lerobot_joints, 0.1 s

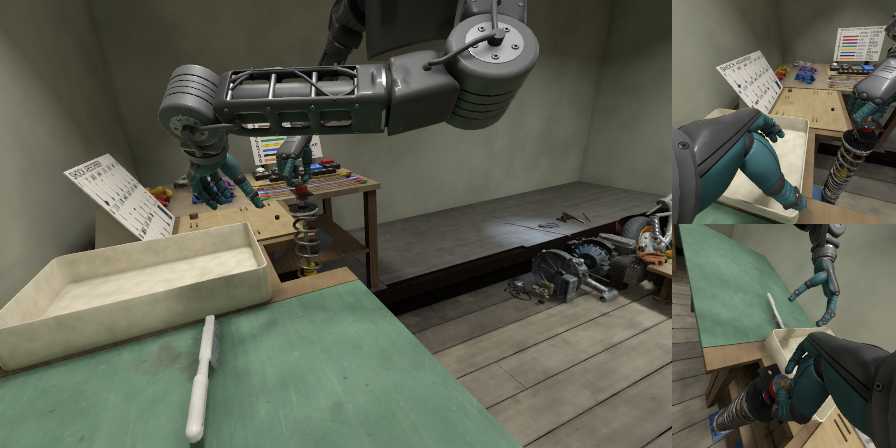R joints 18 37 -68 126 9 -67 37, 323 -16 1002, 0 -2 -100, 77 63 -1, 12, tips 17 27 107, 17 67 108, 7 43 74, -10 40 66. L joints 28 32 -35 84 84 -75 -29, 480 128 1032, -43 -25 -87, -51 86 0, 91, tips 15 6 124, 21 -99 125, 4 -100 125, -13 -99 121. Torso joints 571. Base. Camera 517 736 1182, -33 -88 -35, -93 37 -7
{"right_j1.pos": 17.9, "right_j2.pos": 37.4, "right_j3.pos": -67.7, "right_j4.pos": 126.3, "right_j5.pos": 8.5, "right_j6.pos": -66.8, "right_j7.pos": 37.0, "right_grip.pos": 13, "right_thumb_x.pos": 17.1, "right_thumb_y.pos": 27.4, "right_thumb_z.pos": 106.9, "right_index_x.pos": 17.2, "right_index_y.pos": 66.5, "right_index_z.pos": 107.9, "right_middle_x.pos": 6.7, "right_middle_y.pos": 43.1, "right_middle_z.pos": 73.7, "right_ring_x.pos": -9.9, "right_ring_y.pos": 40.3, "right_ring_z.pos": 65.7, "left_j1.pos": 27.7, "left_j2.pos": 32.3, "left_j3.pos": -35.0, "left_j4.pos": 84.3, "left_j5.pos": 84.2, "left_j6.pos": -75.3, "left_j7.pos": -29.1, "left_grip.pos": 94, "left_thumb_x.pos": 15.0, "left_thumb_y.pos": 6.1, "left_thumb_z.pos": 124.1, "left_index_x.pos": 20.9, "left_index_y.pos": -99.3, "left_index_z.pos": 125.1, "left_middle_x.pos": 4.4, "left_middle_y.pos": -99.8, "left_middle_z.pos": 124.9, "left_ring_x.pos": -12.7, "left_ring_y.pos": -99.5, "left_ring_z.pos": 121.5, "t1.pos": 571.3, "forward.pos": 0.0, "left.pos": 0.0, "turn_left.pos": 0.0}

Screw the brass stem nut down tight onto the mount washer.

{"right_j1.pos": 29.3, "right_j2.pos": 42.5, "right_j3.pos": -73.0, "right_j4.pos": 122.8, "right_j5.pos": 33.8, "right_j6.pos": -53.3, "right_j7.pos": 9.6, "right_grip.pos": 13, "right_thumb_x.pos": 17.1, "right_thumb_y.pos": 27.6, "right_thumb_z.pos": 106.9, "right_index_x.pos": 17.2, "right_index_y.pos": 66.7, "right_index_z.pos": 108.0, "right_middle_x.pos": 6.7, "right_middle_y.pos": 43.1, "right_middle_z.pos": 73.5, "right_ring_x.pos": -9.9, "right_ring_y.pos": 40.2, "right_ring_z.pos": 65.4, "left_j1.pos": 27.7, "left_j2.pos": 32.3, "left_j3.pos": -35.0, "left_j4.pos": 84.2, "left_j5.pos": 84.2, "left_j6.pos": -75.3, "left_j7.pos": -29.1, "left_grip.pos": 94, "left_thumb_x.pos": 14.9, "left_thumb_y.pos": 6.3, "left_thumb_z.pos": 124.2, "left_index_x.pos": 20.9, "left_index_y.pos": -99.5, "left_index_z.pos": 125.2, "left_middle_x.pos": 4.5, "left_middle_y.pos": -100.1, "left_middle_z.pos": 125.1, "left_ring_x.pos": -12.7, "left_ring_y.pos": -99.4, "left_ring_z.pos": 121.5, "t1.pos": 571.3, "forward.pos": 0.0, "left.pos": 0.0, "turn_left.pos": 0.0}
